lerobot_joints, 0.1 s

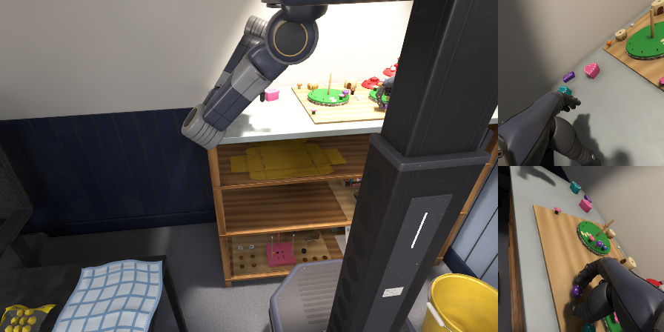R joints 87 78 -108 116 79 -43 -13, 390 -244 896, 0 0 -100, 74 67 0, 32, tips 15 23 124, 24 70 126, 6 70 125, -10 40 66, -22 39 60. L joints 71 46 -73 130 36 -97 32, 407 233 975, 0 0 -100, -100 0 0, 96, tips 15 12 123, 21 -106 124, 4 -106 125, -13 -107 122, -28 -104 102. Torso joints 586. Base. Camera -532 367 1303, 83 -8 -55, -11 -99 -3
{"right_j1.pos": 87.3, "right_j2.pos": 78.5, "right_j3.pos": -107.8, "right_j4.pos": 116.3, "right_j5.pos": 79.5, "right_j6.pos": -43.4, "right_j7.pos": -13.4, "right_grip.pos": 34, "right_thumb_x.pos": 14.9, "right_thumb_y.pos": 23.1, "right_thumb_z.pos": 124.2, "right_index_x.pos": 23.7, "right_index_y.pos": 70.3, "right_index_z.pos": 125.7, "right_middle_x.pos": 6.0, "right_middle_y.pos": 70.2, "right_middle_z.pos": 125.0, "right_ring_x.pos": -9.6, "right_ring_y.pos": 40.0, "right_ring_z.pos": 66.1, "right_little_x.pos": -21.5, "right_little_y.pos": 39.4, "right_little_z.pos": 59.6, "left_j1.pos": 71.2, "left_j2.pos": 45.6, "left_j3.pos": -73.2, "left_j4.pos": 130.1, "left_j5.pos": 35.9, "left_j6.pos": -97.4, "left_j7.pos": 32.0, "left_grip.pos": 100, "left_thumb_x.pos": 15.0, "left_thumb_y.pos": 12.0, "left_thumb_z.pos": 123.1, "left_index_x.pos": 21.1, "left_index_y.pos": -105.7, "left_index_z.pos": 124.2, "left_middle_x.pos": 4.0, "left_middle_y.pos": -106.2, "left_middle_z.pos": 125.3, "left_ring_x.pos": -12.6, "left_ring_y.pos": -106.9, "left_ring_z.pos": 121.5, "left_little_x.pos": -28.2, "left_little_y.pos": -104.4, "left_little_z.pos": 102.2, "t1.pos": 585.6, "forward.pos": 0.0, "left.pos": 0.0, "turn_left.pos": 0.0}

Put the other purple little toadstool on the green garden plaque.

{"right_j1.pos": 87.3, "right_j2.pos": 78.5, "right_j3.pos": -107.8, "right_j4.pos": 116.3, "right_j5.pos": 79.5, "right_j6.pos": -43.4, "right_j7.pos": -13.4, "right_grip.pos": 23, "right_thumb_x.pos": 14.9, "right_thumb_y.pos": 28.1, "right_thumb_z.pos": 124.2, "right_index_x.pos": 23.7, "right_index_y.pos": 64.3, "right_index_z.pos": 124.7, "right_middle_x.pos": 6.0, "right_middle_y.pos": 66.2, "right_middle_z.pos": 125.0, "right_ring_x.pos": -9.7, "right_ring_y.pos": 40.0, "right_ring_z.pos": 66.3, "right_little_x.pos": -21.3, "right_little_y.pos": 39.7, "right_little_z.pos": 59.4, "left_j1.pos": 71.2, "left_j2.pos": 45.6, "left_j3.pos": -73.2, "left_j4.pos": 130.1, "left_j5.pos": 35.9, "left_j6.pos": -97.4, "left_j7.pos": 32.0, "left_grip.pos": 100, "left_thumb_x.pos": 15.0, "left_thumb_y.pos": 12.0, "left_thumb_z.pos": 123.1, "left_index_x.pos": 21.1, "left_index_y.pos": -105.7, "left_index_z.pos": 124.2, "left_middle_x.pos": 4.0, "left_middle_y.pos": -106.2, "left_middle_z.pos": 125.3, "left_ring_x.pos": -12.6, "left_ring_y.pos": -106.9, "left_ring_z.pos": 121.5, "left_little_x.pos": -28.2, "left_little_y.pos": -104.4, "left_little_z.pos": 102.2, "t1.pos": 585.6, "forward.pos": 0.0, "left.pos": 0.0, "turn_left.pos": 0.0}
